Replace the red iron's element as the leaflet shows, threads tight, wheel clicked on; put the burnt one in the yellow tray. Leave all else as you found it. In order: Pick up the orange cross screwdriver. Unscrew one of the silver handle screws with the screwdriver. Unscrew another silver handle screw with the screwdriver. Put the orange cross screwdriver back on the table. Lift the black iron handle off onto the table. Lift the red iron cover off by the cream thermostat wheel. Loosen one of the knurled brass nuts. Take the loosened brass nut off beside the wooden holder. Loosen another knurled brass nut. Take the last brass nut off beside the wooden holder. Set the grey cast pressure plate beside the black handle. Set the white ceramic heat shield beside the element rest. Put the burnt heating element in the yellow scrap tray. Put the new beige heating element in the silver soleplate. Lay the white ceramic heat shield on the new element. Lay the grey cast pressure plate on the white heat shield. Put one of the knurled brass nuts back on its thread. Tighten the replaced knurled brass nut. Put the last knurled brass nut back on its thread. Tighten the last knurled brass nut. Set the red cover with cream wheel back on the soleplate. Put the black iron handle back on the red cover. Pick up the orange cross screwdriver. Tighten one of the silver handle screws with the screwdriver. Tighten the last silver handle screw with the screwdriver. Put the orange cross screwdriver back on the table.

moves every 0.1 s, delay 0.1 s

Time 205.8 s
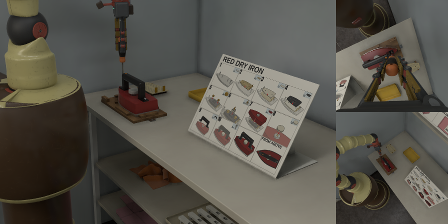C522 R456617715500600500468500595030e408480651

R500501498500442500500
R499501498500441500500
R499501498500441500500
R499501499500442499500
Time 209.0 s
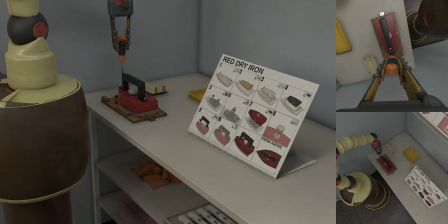C522 R456616716500600499403500476030e408479650

R501498498501558500500
R501498498501558500500
R500498498500558500500
R500499499500558500500
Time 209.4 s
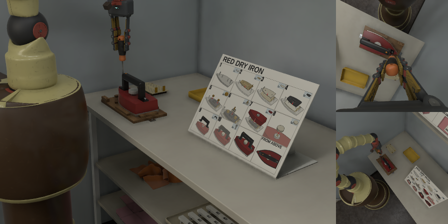C522 R456616715500600500420500560030e408479650

R500499499501558500500
R500498498501558500500
R500498497501559500500
R500498497500559500500
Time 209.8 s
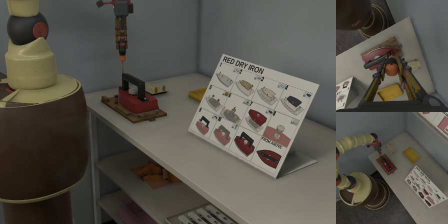C522 R457616715500600500495500600030e408479650

R499498498500558500500
R499499499501558500500
R499501498501554500500
R500502498501534500500
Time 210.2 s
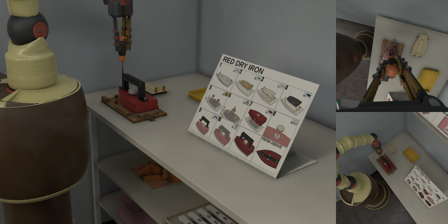C522 R456616715500600500574500568030e408479650

R500503498500512500500
R500502499
hold
hold
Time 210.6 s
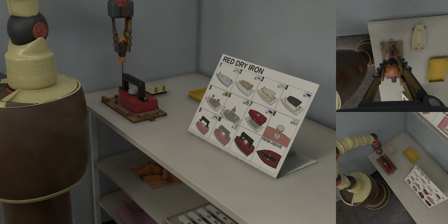C522 R456617715500600499586500551030e408479651

hold
R500501498500475500500
R500501499500451500500
R500501499500442500500
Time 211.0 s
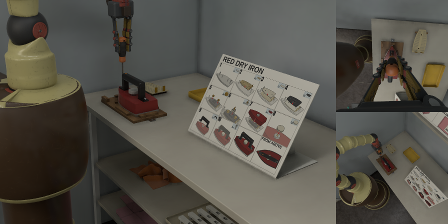C522 R456617715500600500570500571030e408479651

R500501499500441500500
R500501499500442500500
R500501499500442500500
R500501499500442500500
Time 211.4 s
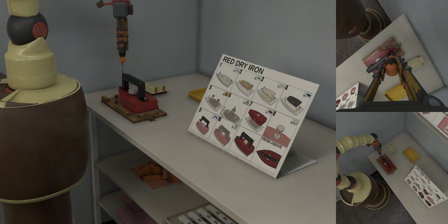C522 R456617715500600499490501599030e408480651

R499501498500442500500
R499501498500441500500
R499501498500441500500
R500501499500442500500
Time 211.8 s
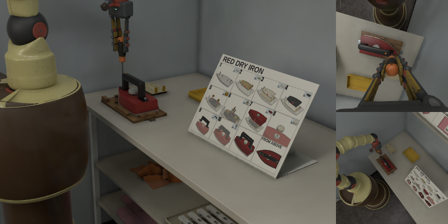C522 R456617715500600500416500555030e408479651

R500501499500442500500
R499501499500442500500
R499501498500442500500
R499501498500441499500
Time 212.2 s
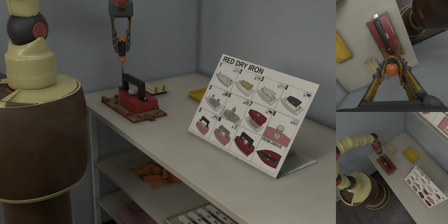C522 R456617716500600500404499471030e408480651

R500501498500441500500
R500501498500442500500
R500501498500442500500
R500501498501442499500
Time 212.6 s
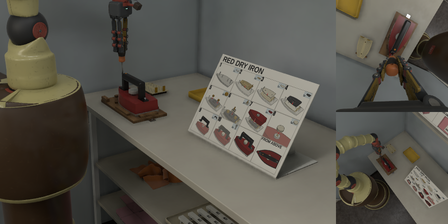C522 R456617715499600499472499404030e408479651

R500501498501442499500
R500501498500441499500
R500501499500445500500
R500501499500466500500
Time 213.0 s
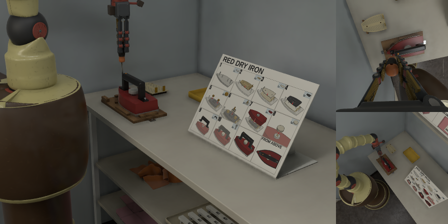C522 R456617715500600499547499412030e408479651

R500501499501488500500
hold
hold
R500497498
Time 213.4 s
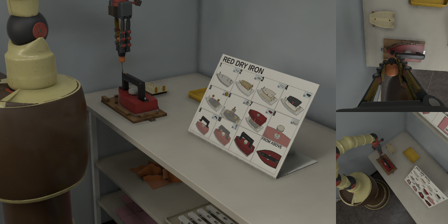C522 R456617715500600499563500423030e408479651

R500494498500505500500
R499493499500525500500
R499495499500546500500
R500497499500556500500
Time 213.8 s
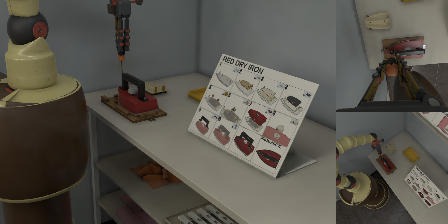C522 R456616715500600499541500409030e408479650

R500498499500558500500
R500498499501558500500
R500498499501558500500
R500498499500558500500
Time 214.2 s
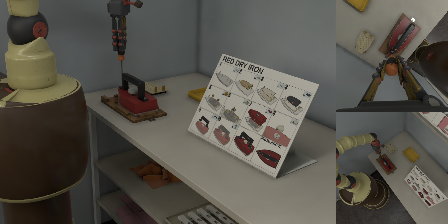C522 R456616715500600500457500410030e407479650

R501498499500558500500
R501498499500558500500
R501498499500559500500
R500498498500559500500
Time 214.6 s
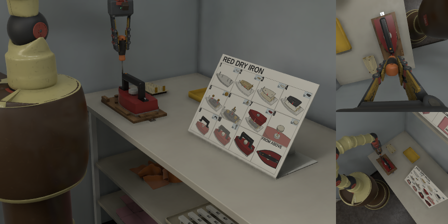C522 R456615716500600500403500476030e408479650

R500498498500558500500
R500498498501558500500
R500499498501558500500
R500499498500558500500
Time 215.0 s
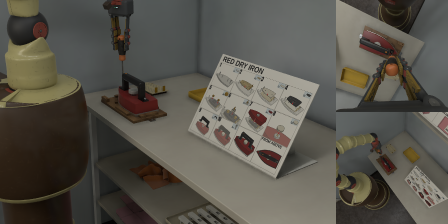C522 R456615715500600500420500560030e408479650

R501498498500558500500
R501498498501558500500
R500498498501558500500
R499498498501558500500
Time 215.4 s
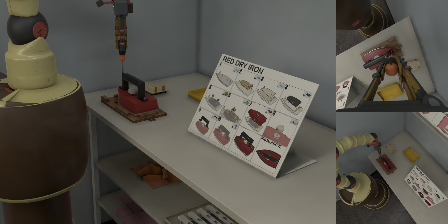C522 R457616715500600500495500600030e408479650

R499498498500558500500
R499499498500558500500
R500500498501554500500
R500503498501534500500
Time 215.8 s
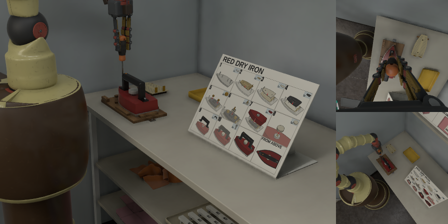C522 R456616715500600499573500568030e408479650

R500504498500512500500
R500502499500502500500
hold
hold
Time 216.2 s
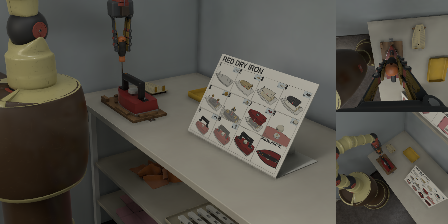C522 R456617715500600500586500551030e408479651

hold
R500501499500475500500
R500501499500451500500
R500501499500442500500
R500501499500441500500
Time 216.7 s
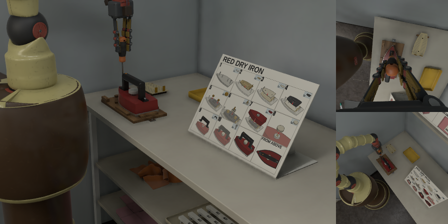C522 R456617715500600499562501578030e408479651

R500501499500442500500
R500501498500442500500
R499501498500442500500
R499501498500442500500
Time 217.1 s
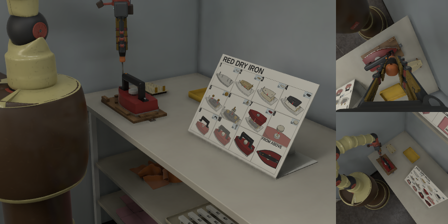C522 R456617715500600499479501598030e408480651

R499501499500441500500
R500501499500441500500
R500501499500442500500
R500501498500442500500
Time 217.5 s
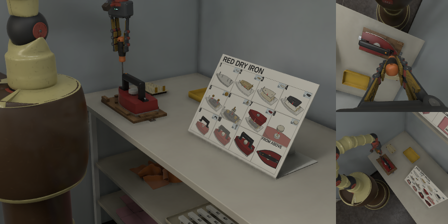C522 R456617715500600500411500546030e408479651

R499501498500442500500
R499501498500442500500
R499501499500441500500
R500501499500441500500
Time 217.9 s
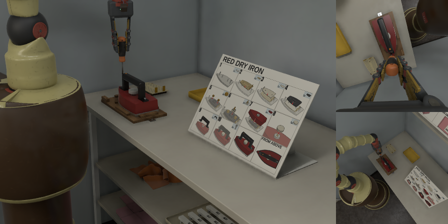C522 R456617715500600500408500461030e408479651

R500501498500442500500
R500501498500442500500
R500501498500442500500
R500501498500442500500
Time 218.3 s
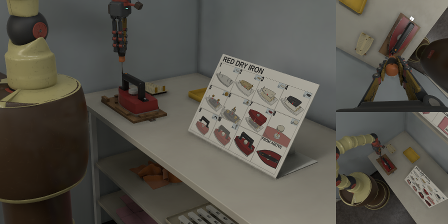C522 R456617715500600499483499401030e408479651

R499501498500441500500
R499501498500445500500
R500501498500466500500
R500501498501488500500
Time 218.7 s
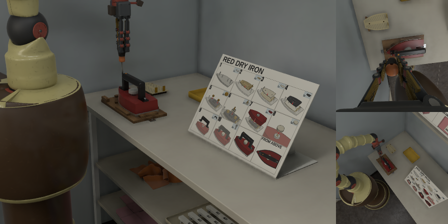C522 R456617715500600499555499416030e408479651

hold
hold
R500494499
R500486499
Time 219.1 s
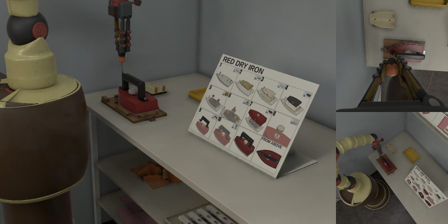C522 R456617715500600500564500423030e408479651

R500472499
R500462497500501500500
R502459492499503501500
R506463485499507502500
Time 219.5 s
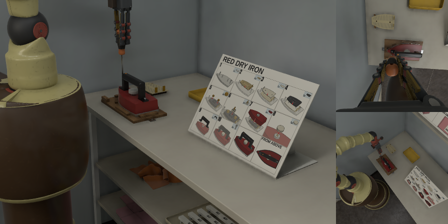C522 R456607715500600500563500422030e404477646

R514474471498514503500
R522486457496520505500
R526498448496524507500
R527507445496525507500
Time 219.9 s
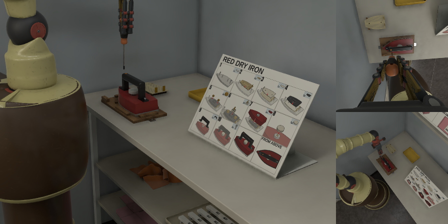C522 R461596704495600498547501412030e402474639

R526514445496525507500
R525517446497525506500
R525519447498526506500
R525519446499525507500
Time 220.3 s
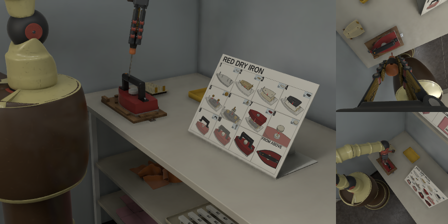C522 R474602678481598500506501400030e411476637

R526519446499525507500
R526519447500525506500
R525519447500525506500
R524519447501525506500
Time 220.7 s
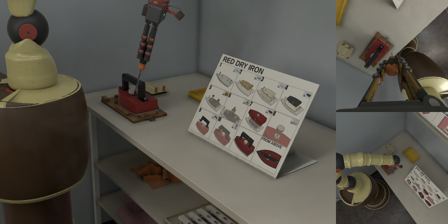C522 R484610658473596509473501404030e421479634

R525520447502525506500
R525520448503525506500
R525519448503525505500
R525519449504524505500
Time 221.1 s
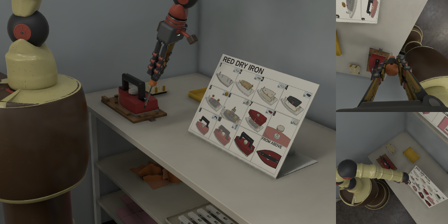C522 R495619636469592524439501420030e437485624

R523519451504523504500
R521520455504522503500
R515523467502516502500
R509525481501510501500
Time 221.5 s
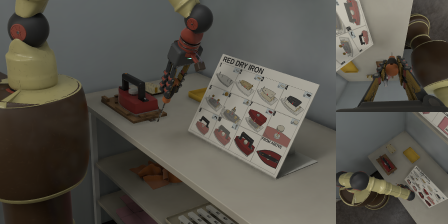C522 R505627615474587541416500446030e450495609

R503522492500505500500
R500517498
R499511500
R499506500
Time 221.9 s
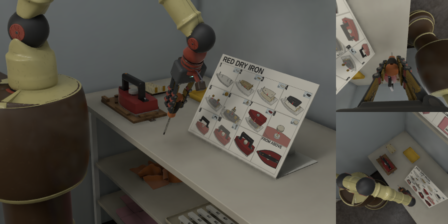C522 R508637609477586544411500454030e456501603

hold
hold
hold
R498498500
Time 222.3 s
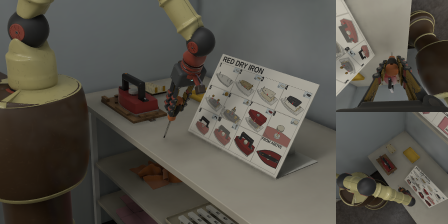C522 R508639609477587544411500454030e456502603

hold
hold
R498498500
R498498501
R498498501
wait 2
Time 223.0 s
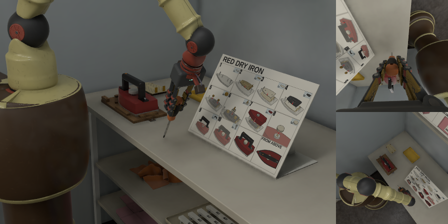C522 R508639610477587544411500454030e456502603

R498498500500501500506
hold
R500500497499500499500
R503502493497500498500
R505506489495500497500
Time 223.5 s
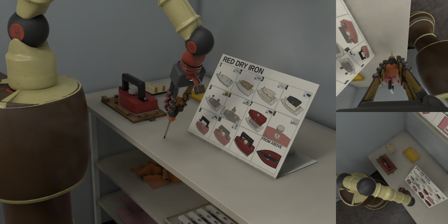C522 R508640609478587543411500454031e456502603

R507511485492500496500
R507515483490500495500
R507517483490500494500
R507517485490500494500
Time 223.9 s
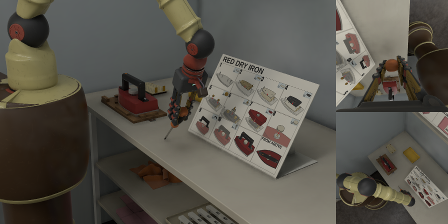C522 R511646602483593533411500454031e457503603

R506518486490500495500
R505520487489500495500
R505521489490500494500
R504521491490500494500
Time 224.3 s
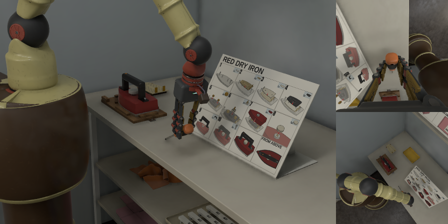C522 R514655596489597520411499454031e459505603

R503523492490500495500
R502524494490500495500
R501524495490500495500
R501519497492500495500
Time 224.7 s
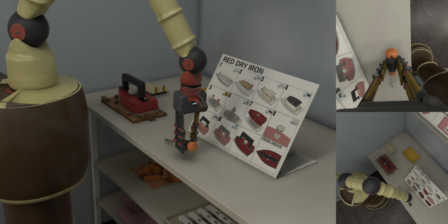C522 R516666592496600506411499454031e461509605

R500513499495500496500
R499507500
hold
hold
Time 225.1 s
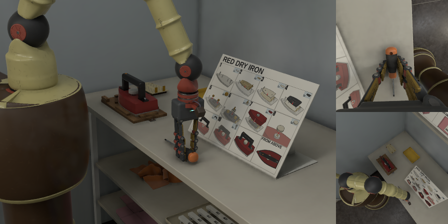C522 R517671592500600501411500455031e463512606

R499498500499500500500
hold
hold
hold
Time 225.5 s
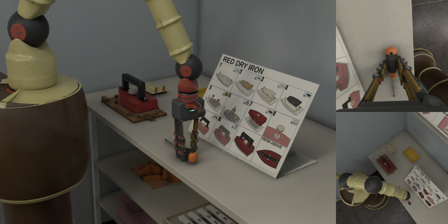C522 R517671592499600500411500455031e464512607

R499498500500500499517
hold
hold
hold
hold
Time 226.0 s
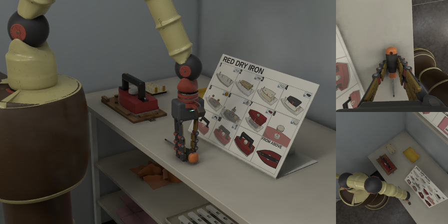C522 R517671592500600500411500455034e463512606

hold
hold
hold
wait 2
R498492500
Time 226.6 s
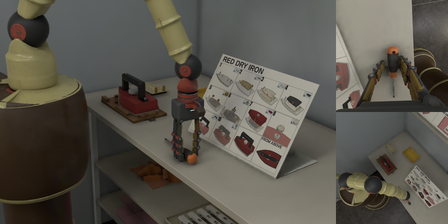C522 R517671592500600500411500455048e463512607

R498484501
R497474505
R493468511500500500496
R487468524500499500500
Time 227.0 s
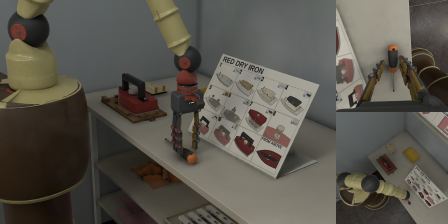C522 R516663593501600500411500455048e460508608

R481473538500499501500
R477478547500499501500
R475481551
R474482553501498501500
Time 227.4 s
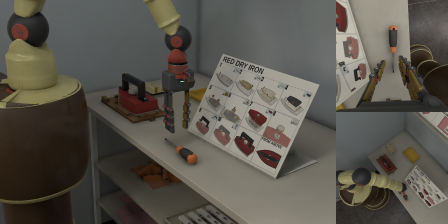C522 R508653610500600499412500453044e450498617

R474482553
R474482553501499500500
R474482553501498500500
R474481553
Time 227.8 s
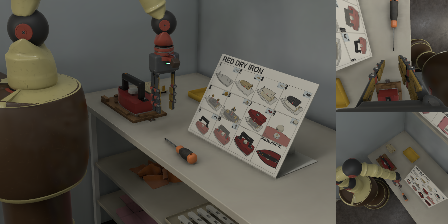C522 R497645633501600498413500451044e439490629

R474481553502499501500
R474481553502499501500
R474482553501498501500
R474483553
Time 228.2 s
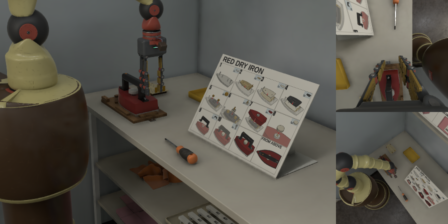C522 R487637656501600499414500450044e427485637

R474485553502499501500
R474489553502499501500
R474494553502498501500
R476500550
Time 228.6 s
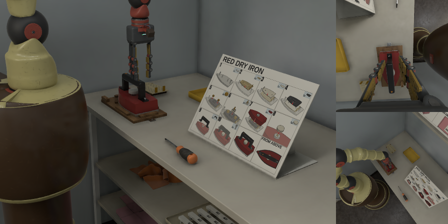C522 R476632679501600498415500448044e419482644

R479504544
R485507531501499501500
R491507518
R496505506
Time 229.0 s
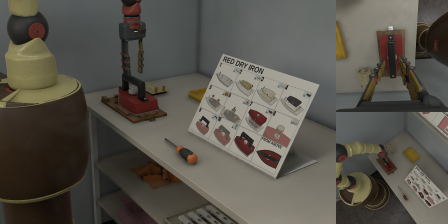C522 R468634696501600498416500446044e418484652

R499501500502500501500
hold
hold
hold
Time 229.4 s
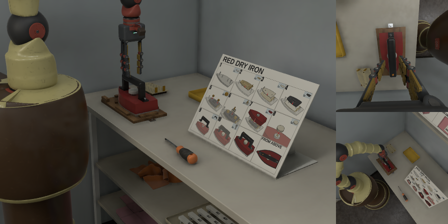C522 R468635697500600500416500446044e419484653

hold
R501499499
R501499498
hold
hold
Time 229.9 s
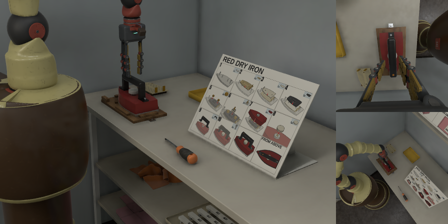C522 R468636697500600500416500446044e419484653

hold
R500505498
R501512496500499500500
R501519496
R501522497
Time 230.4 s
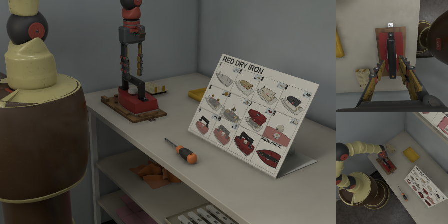C522 R468638696500600500416500446044e421486654

R500518497
R500510498
R499503499
R499500499
